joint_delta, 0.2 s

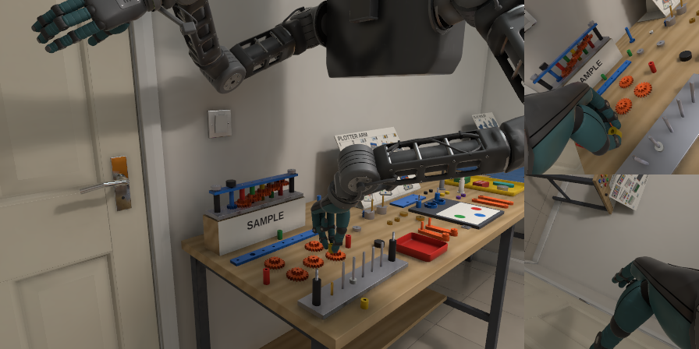R joints 63 11 -46 79 0 -80 -29, 744 -135 534, 53 -72 -44, 75 64 -15, 96, tips 15 -12 123, 21 106 124, 4 106 125, -13 107 122. L joints 19 41 -58 104 73 -62 -70, 319 93 105, 1 0 -100, 33 94 0, 8, tips 15 -35 124, 24 -56 125, 7 -58 125, -10 -42 57. Torso joints 634. Base. Camera 923 579 451, -62 -75 -23, -77 64 -2

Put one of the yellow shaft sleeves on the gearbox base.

L458569500577498528514492t501495499i499503499m500503499r500501501 B500500500
